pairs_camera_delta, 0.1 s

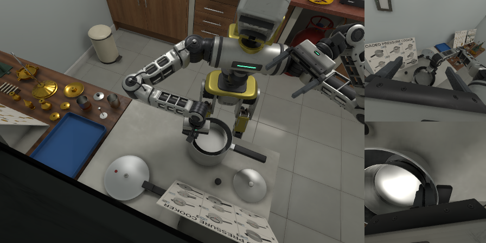R 58 67 922, -2 50 86, -99 -13 6, 3. L 302 -126 594, -81 56 16, -46 -78 42, 110. Base. Camera 941, 2 -51 -86

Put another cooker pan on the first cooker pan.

R: position x=-2 y=+5 z=+9 rotation rx=-0.1 ry=+0.2 rz=-0.1 grip=-3 | L: position x=+0 y=+0 z=+0
